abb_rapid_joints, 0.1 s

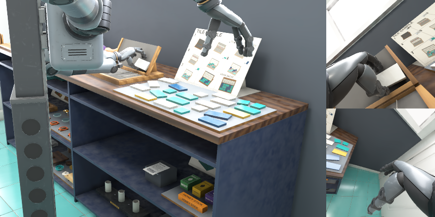R joints 83 133 -79 121 -73 54 -172, 431 -387 333, 0 -1 -100, 100 0 0, 96, tips 17 -13 122, 29 106 123, 6 107 125, -18 107 121. L joints -28 22 25 100 9 5 23, 424 631 88, 72 33 -61, -55 -27 -79, 56, tips 15 -7 124, 27 -80 125, 6 -81 125, -14 -43 56. Torso joints 678. Base. Camera -33 -1364 528, 27 91 -33, 96 -28 3
T_ROB_R: MoveAbsJ [83.4,133.1,-78.8,121.3,-73.0,54.5,-172.2], vmax, fine, tool0;
T_ROB_R: g_MoveTo 96.0;
T_ROB_R: Set_thumb [16.9,-12.7,121.9];
T_ROB_R: Set_index [29.1,106.0,123.5];
T_ROB_R: Set_middle [5.6,107.0,124.6];
T_ROB_R: Set_ring [-18.0,106.8,121.1];
T_ROB_L: MoveAbsJ [-27.7,21.9,25.3,100.3,9.4,5.4,22.5], vmax, fine, tool0;
T_ROB_L: g_MoveTo 56.4;
T_ROB_L: Set_thumb [14.9,-7.5,123.5];
T_ROB_L: Set_index [26.6,-80.2,124.8];
T_ROB_L: Set_middle [5.6,-80.6,124.6];
T_ROB_L: Set_ring [-13.6,-43.1,56.2];
Set_torso [677.6];
Set_base [0.0,0.0,0.0];

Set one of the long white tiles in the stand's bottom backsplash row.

T_ROB_R: Set_thumb [16.8,-12.7,121.9];
T_ROB_L: g_MoveTo 56.2;
T_ROB_L: Set_thumb [16.0,-7.6,123.5];
T_ROB_L: Set_index [26.2,-80.0,124.8];
T_ROB_L: Set_middle [5.6,-80.3,124.5];
T_ROB_L: Set_ring [-13.4,-42.7,56.6];
